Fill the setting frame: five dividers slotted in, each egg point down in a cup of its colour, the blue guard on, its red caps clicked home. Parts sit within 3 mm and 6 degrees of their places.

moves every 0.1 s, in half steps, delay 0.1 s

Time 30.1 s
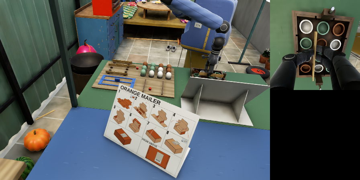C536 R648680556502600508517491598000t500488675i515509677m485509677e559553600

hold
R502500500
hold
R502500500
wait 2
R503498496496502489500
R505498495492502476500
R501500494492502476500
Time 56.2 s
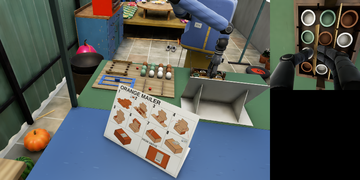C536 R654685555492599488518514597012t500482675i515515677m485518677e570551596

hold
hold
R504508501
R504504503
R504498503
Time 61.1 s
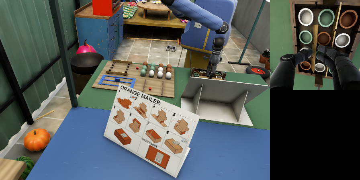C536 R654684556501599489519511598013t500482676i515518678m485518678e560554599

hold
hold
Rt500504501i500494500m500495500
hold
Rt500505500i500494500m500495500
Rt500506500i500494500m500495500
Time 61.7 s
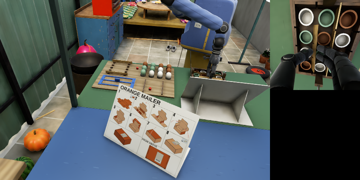C536 R654684556501599489519511598009t500483677i515514679m485515678e560554599

Rt500506500i500494500m500495500
Rt500506500i500500499m500495500
Rt500502499i500498499m500498499
R502502500t500505497i500496498m500496498
R502500500t500507496i500493498m500494497
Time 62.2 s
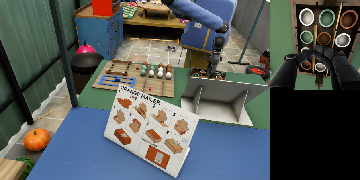C536 R654684556501599489519511598001t500488678i515510678m485511679e560554599

R502494500m500493497
R502488500t500507497i500493498
R502484500
R502486500t500504498i500496498m500497499
hold
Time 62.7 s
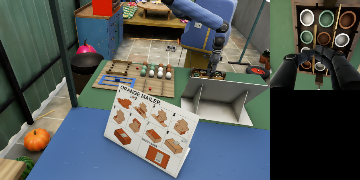C536 R654682556501599489519510598000t500489676i515509678m485509678e560553600

hold
Rm500498499
hold
hold
R502486500
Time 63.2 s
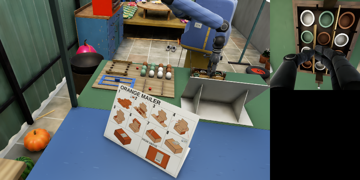C536 R654682556501599489519510598000t500489676i515509678m485510678e560553600

R502472498
R499458484502500500500
R496456467506500499500e507478507
R494468454512500500500
R495486450514502500500
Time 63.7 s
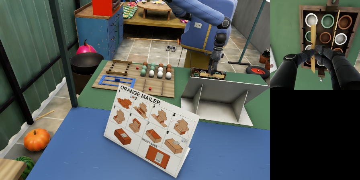C536 R653675553502600491519508598000t500489676i515509678m485510678e560549602

R493494448516502501500
R493496448516502501500
R493498448516500501500
R493500450514500500500
R493502448514502500500
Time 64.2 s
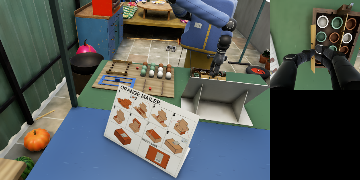C536 R651673539501600506520494598000t500489676i515509678m485510678e568550598

R491504450514502500500
R494512456512500500500
R496518465510500502500
R495522469508500501500
R497526473508500501500
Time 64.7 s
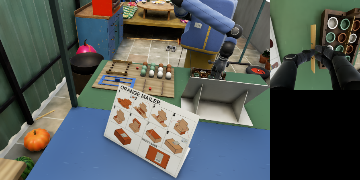C536 R649675527502598519521482596000t500489676i515509678m485510678e579555592

R497536483e527528483
R501544494e513530486
R500536500e502526490
R502524502e499520494
Rt500503499i500495498m500497499e501512496
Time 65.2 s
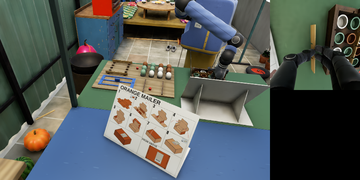C536 R648685523501597522521478595000t500489676i515509678m485510678e585561588

R502502502
hold
hold
hold
hold
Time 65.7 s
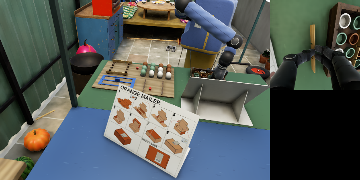C536 R648687523501598522521478595000t500489676i515508677m485510678e585562587

hold
R500498500504504499500
R500498500507508497500
R500500498511514494500
R501500496516518493500e516516491
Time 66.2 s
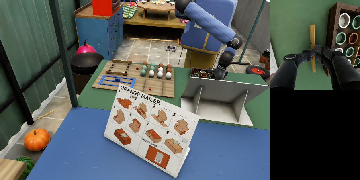C536 R648687523503597524523476594000t500489676i515508677m485510678e585563587

R499502496520520491500e526510490
R499500496520520491500
R497502495520522491500
R497502495520522491500e521530487
R498502498517520493500e524516490
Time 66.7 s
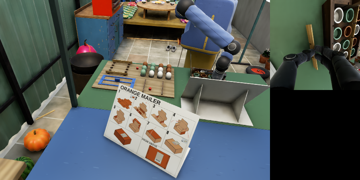C536 R648687522517590540538457582000t500489676i515507677m485509678e589569584

R498500498515516495500i500497499
R498500500509510495500
R500500500505506497500
R500502502
R502504502
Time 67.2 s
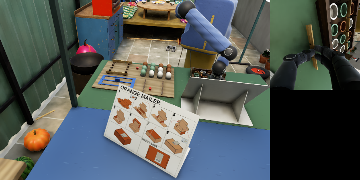C536 R647688521525585546544448573000t500489676i515507677m485509678e591571583

R502504502
R502502502
hold
hold
hold
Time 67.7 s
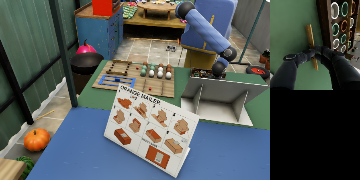C536 R647689522525585546544448573000t500489676i515506677m485509678e590572583

hold
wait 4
R499498504
hold
hold
hold
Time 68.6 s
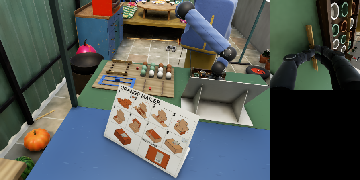C536 R647689522525585546544448573000t500489676i515506677m485509678e590572583

R502498498
R500498498
R500498498
R498498498
hold
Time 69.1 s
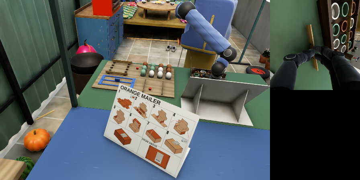C536 R647689521525585546544448573000t500489676i515506677m485509678e591572583

hold
hold
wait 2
R502500500
R500500498
R501500496
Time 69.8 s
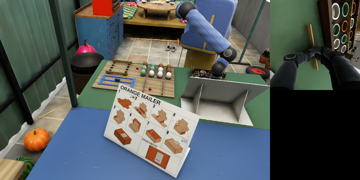C536 R647689521525585546544448573000t500489676i515506677m485509678e592572583

hold
hold
hold
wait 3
Rt500501500i500499500m500499500
Rt500500501i500499500m500499500
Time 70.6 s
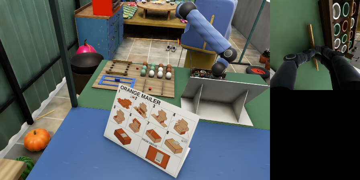C536 R646689520525585546544448573000t500489676i515506677m485509678e593572583

Rt500498500i500502500m500502500
R502500500t500497500i500503500m500503500
Rt500496500i500504500m500504500
R502498502t500492500i500511500m500509500
Rt500484500i500520500m500519500
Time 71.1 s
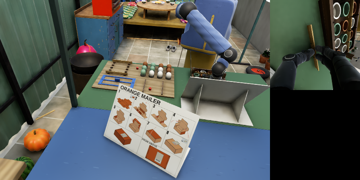C536 R647689520525585546544448573005t500485676i515511677m485514678e593572583

Rt500477500i500526501m500525500
Rt500473500i500528501m500526500
Rt500473500i500527500m500526500
Rt500467500i500527500m500526500
Rt500460499i500528500m500527500
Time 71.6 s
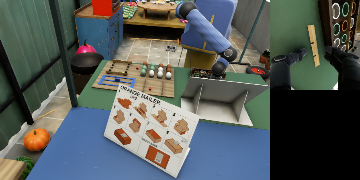C536 R647688520525585546544448573063t500461676i515546678m485547678e593572583

Rt500448496i500528500m500526500
Rt500434489i500528499m500522500
Rt500438490i500521500m500523500
Rt500444488i500514499
Rt500451487i500506500
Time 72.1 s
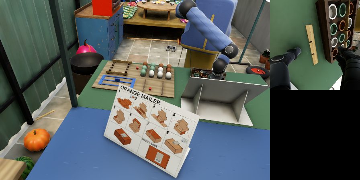C536 R647684520524587543545450574126t500440682i515589678m485589678e592570583

Rt500451485
Rt500450485
Rt500448484
R497532504509500497500t500447484
Rt500447483
Rt500445483
R498532502t500444482
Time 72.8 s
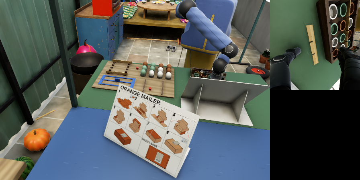C536 R647685520524587543545451574128t500440680i515591678m485590678e591570583

Rt500443481
Rt500442479
R502500498500500500500t500441477i500496500m500497500
Rt500439475
Rt500455477
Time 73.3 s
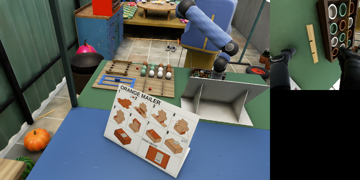C536 R647683519523589540546454576152t500401672i515588678m485589679e590568584

Rt500502501
Rt500515509
Rt500522513
R503504509t500525514
Rt500524513
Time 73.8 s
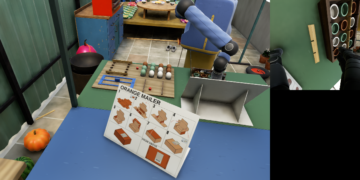C536 R646683518523589539546455576152t500392667i515586678m485587679e588568585

R505504509t500523510
R505504509t500522508
R503504507t500518505
R503502507t500512503
R503498505t500501502i500504500m500503500
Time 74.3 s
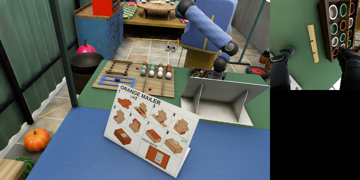C536 R647683518524588541545452575143t500422679i515587678m485587679e590568584

R501492504t500495501
R501482504t500491500
R501470506t500491498e515472505
R500458512495500503500t500492497e493454515
R496450524486498508500t500494497e461444528
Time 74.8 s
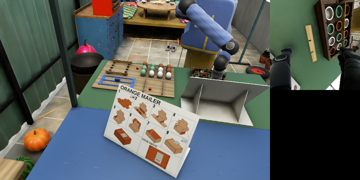C536 R647678519523588542545452575152t500412679i515591678m485590678e590561586

R492442531478496512500e437442538
R492438533471496515500e435434545
R494434533469496515500e443430549
R494434533471496515500e453432549
R494436533471494517500
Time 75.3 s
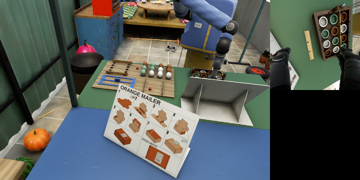C536 R644662527510598519547478586152t500408677i515591678m485590679e574543599

R494436533471494517500
R487448530478498512500
R474468522489504506500
R458484519498512502500
R442484520500522500500
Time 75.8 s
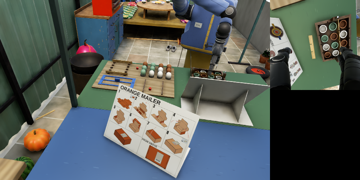C536 R638652533501600502549497587152t500408677i515591678m485590679e565532609

R428480526500530498500
R419476530500536498500e427500546
R415476532500538500500e428498550
R413476533500538500500e430498553
R413476531500538500500e429502555
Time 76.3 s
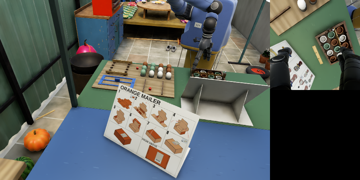C536 R618647539503600501571497570152t500408677i515591678m485590679e549531619

R413476531500538500500e433504557
R415476532500538500500e437504558
R415476534500538500500e441502559
R413474531500538502500e454482565
R413474531498538502500e465470569
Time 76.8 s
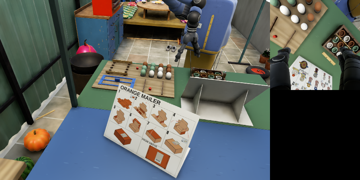C536 R595641547504600499591497541152t500408677i515591678m485590679e531531635

R415474532498538502500e464478569
R415476534498538502500
R415480536500538502500
R413480535500538502500
R415480536500538502500e461504562
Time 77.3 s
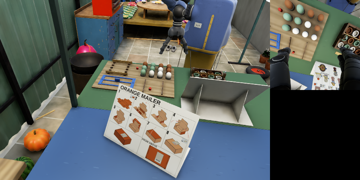C536 R569635557502600495600498504152t500408677i515591678m485590679e517528656

R416482538498538502500e474486567
R418482540497538504500e484476566
R417482542499538504500e481488564
R415486542499538504500e473504558
R413488542499540504500e470512558
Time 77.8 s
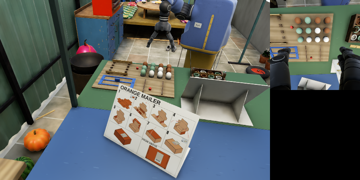C536 R548631566499600494596499473152t500408677i515591678m485590679e512524671

R415488542499538504500e470512556
R417490542499538504500e472514554
R419490545499538504500e475514552
R419488545499538504500e477516551
R417488544499538504500e491498551
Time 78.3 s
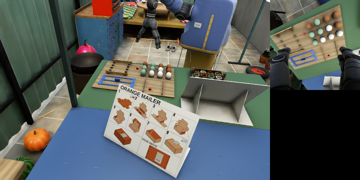C536 R525629576495600493581500441152t500408677i515591678m485590679e505527686

R417490544499538504500e502484547
R419488543499538506500e499490542
R419488543499538506500e489506539
R417492544499538506500e484516536
R415490544501538506500e486516532
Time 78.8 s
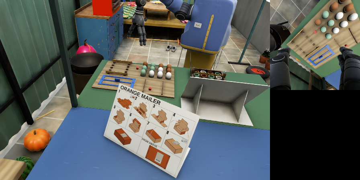C536 R500627589489599495553501415152t500408677i515591678m485590679e502527701

R417488544501538506500e489514529
R417488542501538504500e490512525
R417488544501538504500e490512523
R417490542501538506500e501496516
R417490544501538506500e510484512
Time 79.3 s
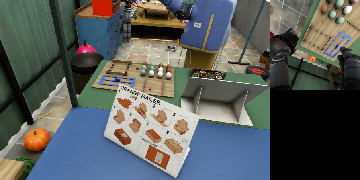C536 R479625599486599499525502403152t500408677i515591678m485590679e500529707

R419486543501538506500e505490507
R419488543501538506500e497504504
R419490543501538506500e494510499
R424490539501534506500e495508495
R433490535501528506500e497502491
